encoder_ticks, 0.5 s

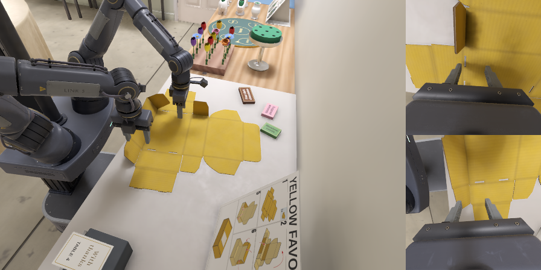R joints 15 16 37 108 -27 67 -56, 393 -152 104, 0 8 -100, 100 -1 0, 55. L joints -19 38 1 89 -23 62 32, 495 86 38, 0 1 -100, -1 -100 -1, 55. Torso joints 367. Base. Camera 633 -644 686, -4 68 -73, 99 11 6
2219,2230,2469,3279,1746,2812,1414,55,1837,2486,2062,3057,1788,2750,2407,55,367,0,0,2048

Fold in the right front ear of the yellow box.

2230,2217,2440,3389,1689,2736,1446,55,1827,2523,2057,3076,1781,2700,2435,55,367,0,0,2048
